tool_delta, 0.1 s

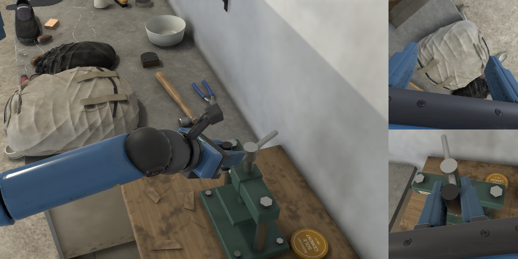R 73 611 619, 64 55 53, 64 0 -77, 23. L -480 511 916, 0 100 0, -90 0 44, 94. Camera 1689, 0 66 75, 100 0 0

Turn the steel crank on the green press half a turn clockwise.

R500491500501500500478 L497502501500500500500
